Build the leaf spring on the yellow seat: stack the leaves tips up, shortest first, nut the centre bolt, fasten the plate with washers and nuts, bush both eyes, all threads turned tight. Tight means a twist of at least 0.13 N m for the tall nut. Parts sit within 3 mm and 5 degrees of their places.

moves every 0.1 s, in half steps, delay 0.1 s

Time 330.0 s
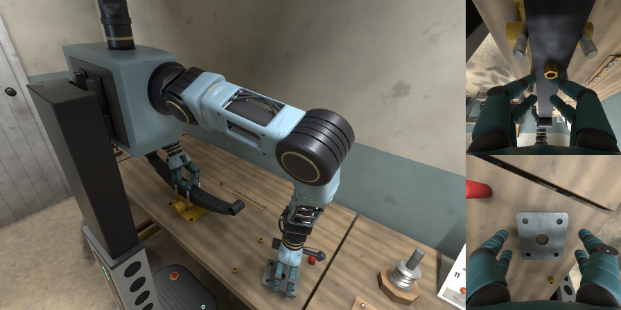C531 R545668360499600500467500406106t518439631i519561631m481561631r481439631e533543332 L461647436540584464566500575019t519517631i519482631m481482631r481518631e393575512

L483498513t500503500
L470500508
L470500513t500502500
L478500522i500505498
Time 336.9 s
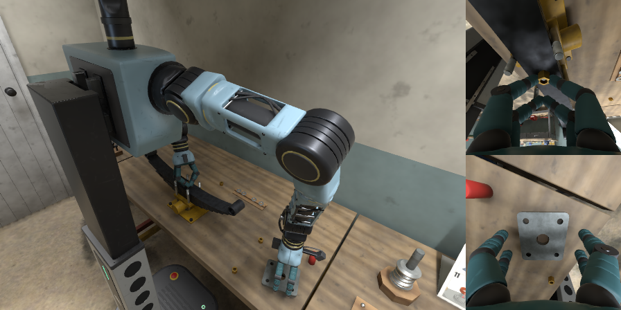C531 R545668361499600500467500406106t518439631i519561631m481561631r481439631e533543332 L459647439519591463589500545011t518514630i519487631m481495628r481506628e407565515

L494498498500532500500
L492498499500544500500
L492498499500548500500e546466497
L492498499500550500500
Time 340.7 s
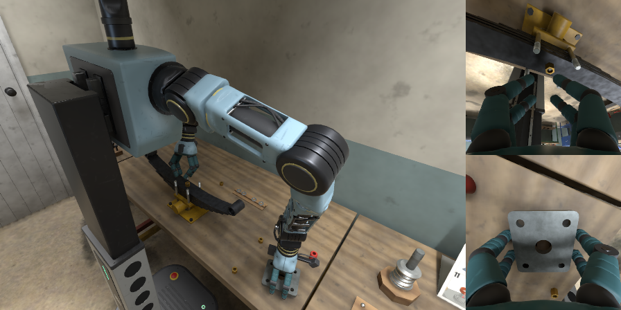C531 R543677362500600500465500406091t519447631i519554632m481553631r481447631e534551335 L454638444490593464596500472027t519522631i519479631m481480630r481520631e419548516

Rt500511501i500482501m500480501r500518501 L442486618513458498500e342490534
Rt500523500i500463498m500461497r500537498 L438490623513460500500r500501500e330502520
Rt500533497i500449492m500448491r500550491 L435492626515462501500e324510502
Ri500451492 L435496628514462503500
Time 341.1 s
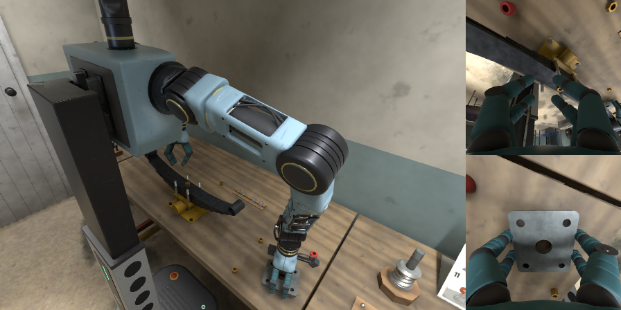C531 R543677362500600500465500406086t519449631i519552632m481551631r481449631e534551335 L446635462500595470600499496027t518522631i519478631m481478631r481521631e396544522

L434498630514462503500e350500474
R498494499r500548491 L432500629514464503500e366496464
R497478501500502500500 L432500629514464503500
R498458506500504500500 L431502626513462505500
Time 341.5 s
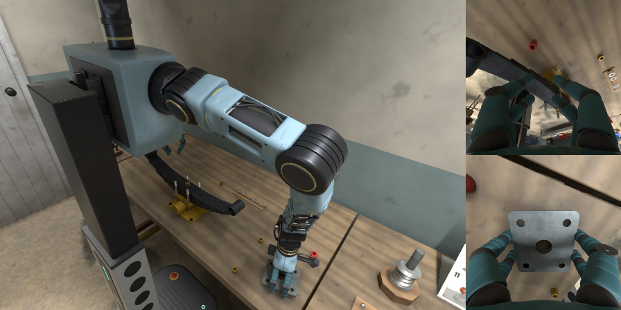C531 R543677362500600500465500406085t519450631i519551632m481551631r481450632e534551335 L436634482505597477599499517027t518522631i519478631m481478631r481522631e370544519

R497424520500508500500 L429504626514460507500
R496400535501508498500 L429506626514460507500
R496378556501510498500 L426510627514458507500
R493372569500510500500 L426514627514458507500
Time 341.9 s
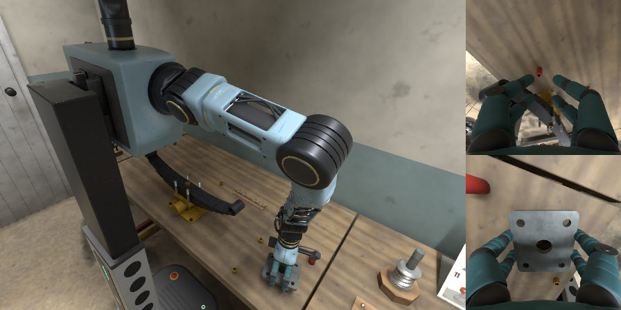C531 R543668364500600500462500408085t519450631i519551632m481551631r481450632e533544332 L426635502506599485593500538027t518522631i519478631m481478631r481522631e355543512

R490376585500510500500 L425520624514456509500
R484384594500510500500 L426524622514456509500
R480392601500508500500e493494495 L428530617514458509500
R474400605500508500500 L432532610512460508500
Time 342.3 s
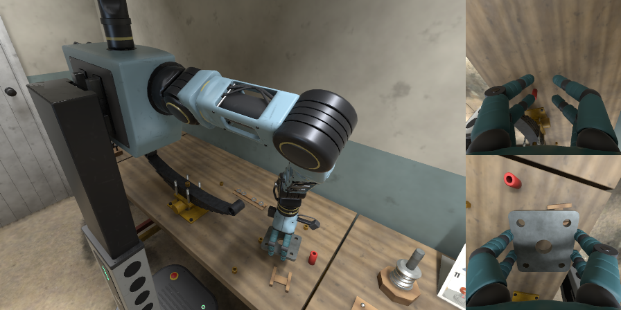C531 R542649376501600500457500410085t519450631i519551632m481551631r481450632e530535329 L415637522505600493581500558027t518522631i519478631m481478631r481522631e349543508

R465408608502510501500 L443530590510468508500
R456418614502510501500 L457524568508476507500
R445430616502510501500 L471516541
R435440615500510500500
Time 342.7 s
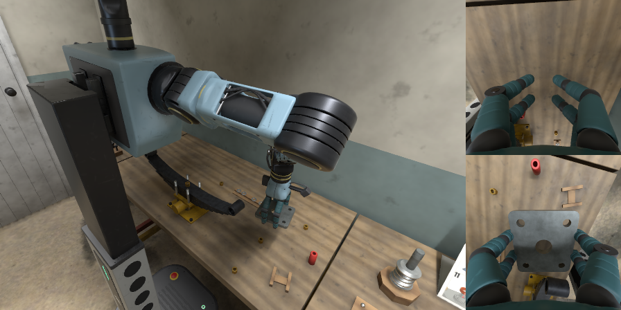C531 R537634393501600500452500412085t519450631i519551632m481551631r481450632e531537330 L406642538502600499569500573027t518522631i519478631m481478631r481522631e349543508

R421454612500510500500
R408468606500510500500 L497500501
R396486597502512501500
R387500588502512501500e530588610
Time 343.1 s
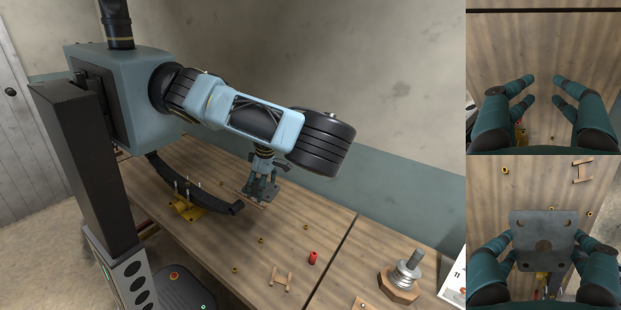C531 R528627409501600499448500415085t519450631i519551632m481551631r481450632e538547341 L404643540501600500567500575027t518522631i519478631m481478631r481522631e350543508

R377516574502512501500e518588614
R372526564502510501500
R370534550502508501500
R372538540502508501500
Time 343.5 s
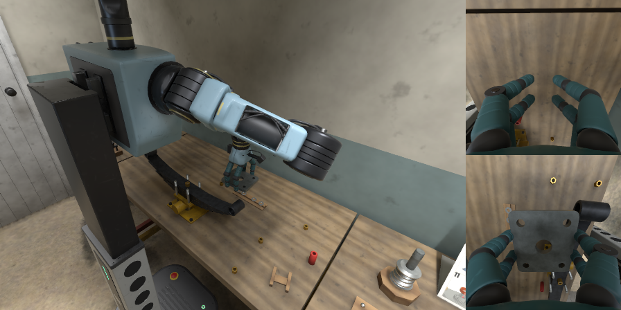C531 R510628423501600499442500419085t519450631i519551632m481551631r481450632e542562358 L404643541500600500567500575027t518522631i519478631m481478631r481522631e350543508

R376538529502508501500
R385536521502508501500
R398532513501506503500
R410528509501506503500
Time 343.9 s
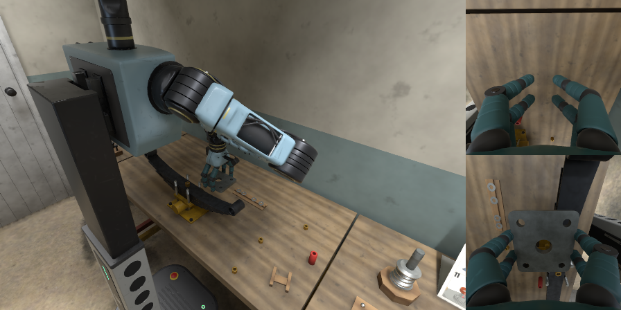C531 R488636431501600499438500422085t519450631i519551632m481551631r481450632e537576373 L404643541500600500567500575027t518522631i519478631m481478631r481522631e350543508

R426522506
R437518504502504501500
R453512503
R464508500500502500500
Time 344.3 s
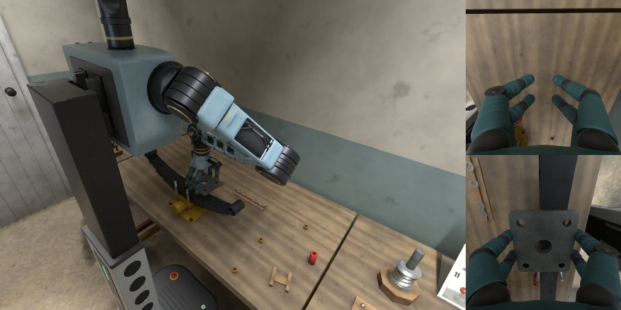C531 R475641433501600500436500424085t519450631i519551632m481551631r481450632e531584381 L404643541501600500567500575027t518522631i519478631m481478631r481522631e350543508

R475502498
R482500498
R488498498500502500500
R488498498
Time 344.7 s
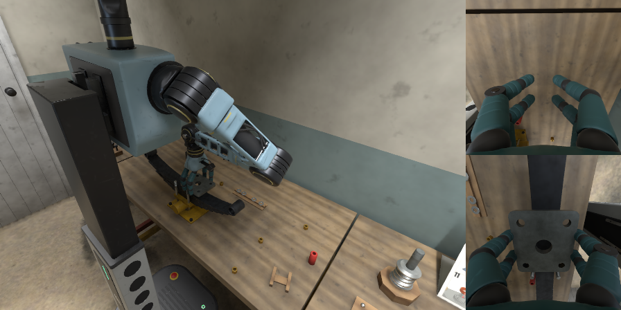C531 R470642433501600500435500424085t519450631i519551632m481551631r481450632e528587384 L404643541501600500567500575027t518522631i519478631m481478631r481522631e350543508

hold
hold
R499496497
hold
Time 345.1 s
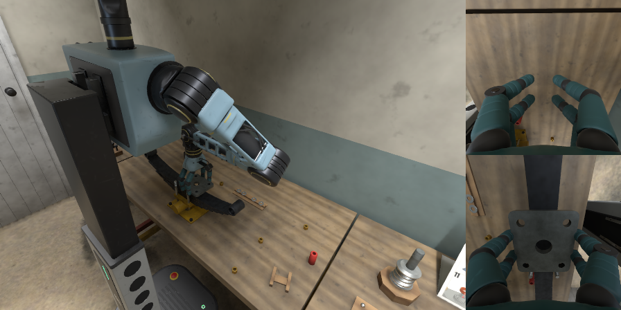C531 R468643433501600499434500425085t519450631i519551632m481551631r481450632e527588385 L404643541501600500567500575027t518522631i519478631m481478631r481522631e350543508

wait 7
R502496494 L502496494
Rt499531497i501451492m501450490r501548491
Ri501451492m501450490r501548491
Ri501451492m501450490r501548491
Ri501452492m501450490r501548491
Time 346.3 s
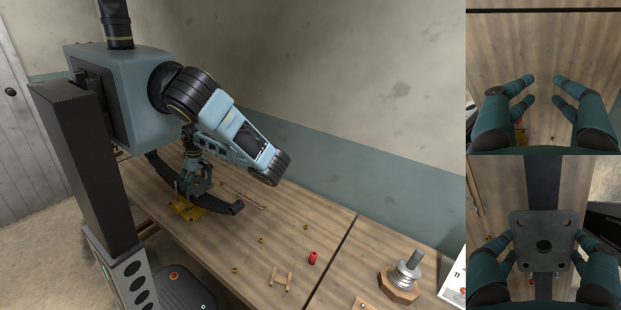C531 R468643433501600499434500425085t519450631i519551632m481551631r481450632e527588384 L404643540501600500567500575027t518522631i519478631m481478631r481522631e350543508

Ri501452492m501450490r501548491
Ri501452492m501450490r501548491
R495496502i501452492m501450490r501548491
R483498511i501452492m501450490r501548491
R471500524i501452492m501450490r501548491
R456500536501500503500i501452492m501450490r501548491
R451500542i501452492m501450490r501548491
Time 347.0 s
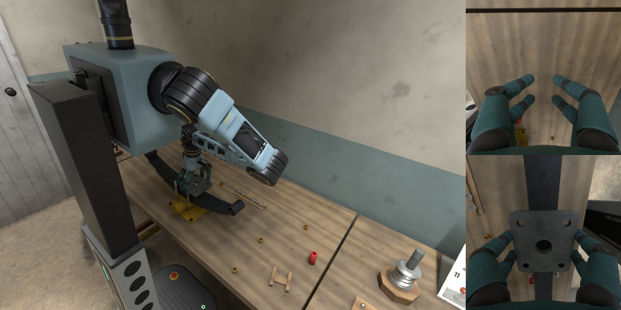C531 R467643434501600499434500425085t518450631i519551632m481551631r481450632e525589387 L404643540500600500567500575027t518522631i519478631m481478631r481522631e350543508

R452500541i501452492m501450490r501548491
R461500533i501452492m501450490r501548491
R474502521i501452492m501450490r501548491
R486502510i501452492m501450490r501548491
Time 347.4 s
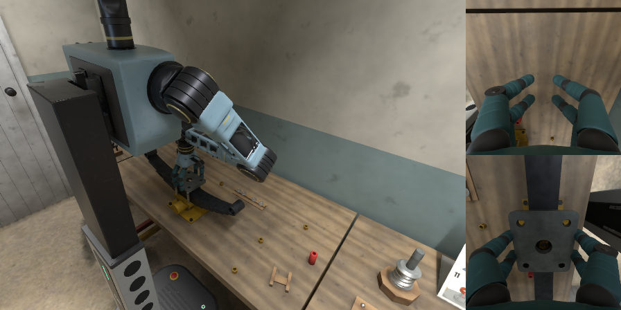C531 R459644441500600499434499425085t518450631i519551632m481551631r481450632e519592394 L404643541501600500567500575027t518522631i519478631m481478631r481522631e350543508

Ri501452492m501450490r501548491
Ri501452492m501450490r501548491
Ri501452492m501450490r501548491
hold
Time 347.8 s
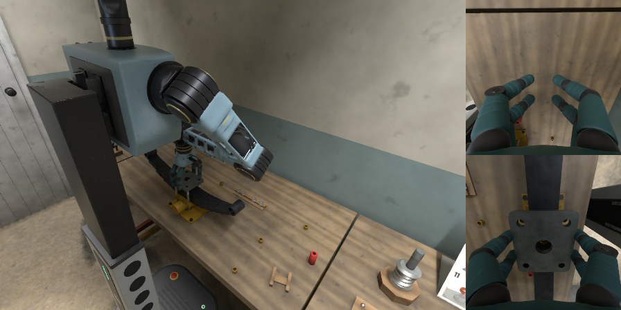C531 R457645443500600500434500425085t518450631i519551632m481551631r481450632e518592396 L404643540501600500567500575027t518522631i519478631m481478631r481522631e350543508

hold
R499498496
R499502496
R499508496
R499510497
R499512497
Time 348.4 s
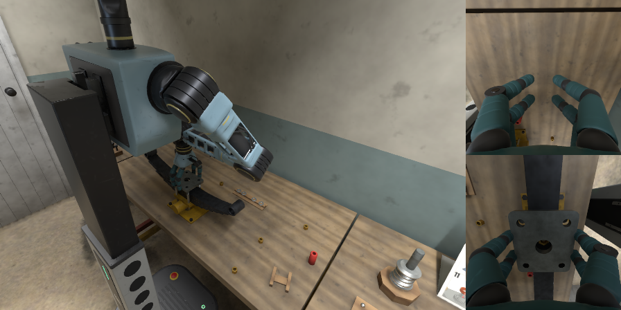C531 R457646443500600500434500425085t518450631i519551632m481551631r481450632e517592395 L404643540501600500567500575027t518522631i519478631m481478631r481522631e350543508

R499514497
R499510497
R499510497
R499510497
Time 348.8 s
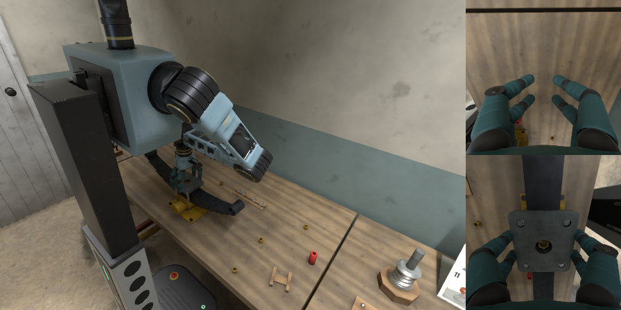C531 R457648443500600500434499425085t518450631i519551632m481551631r481450632e517593395 L404643540500600500567500575027t518522631i519478631m481478631r481522631e350543508

R499510497500500500500
R499510497
R499508497
R499504497
